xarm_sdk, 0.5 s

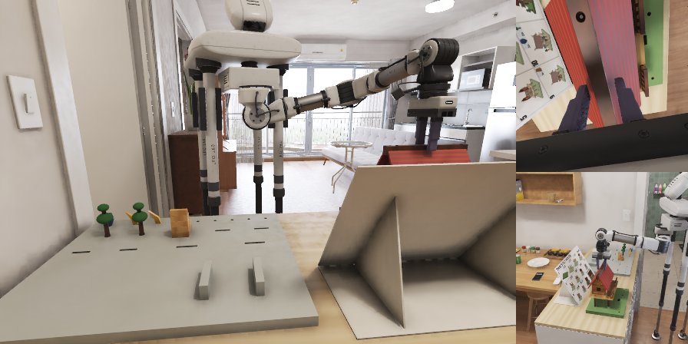R 720 298 254, 0 0 -100, -96 27 0, 34. Base. Camera 1195 -348 344, -91 34 -23, 35 94 -1
arm.set_servo_cartesian([720.4, 298.5, 253.9, -179.9, 0.3, -105.4])
arm.set_gripper_position(260)
base.move(0.0, 0.0, 0.0)

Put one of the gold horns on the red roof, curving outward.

arm.set_servo_cartesian([709.7, 262.6, 302.8, -179.9, 0.3, -105.4])
base.move(0.0, 0.2, 0.0)
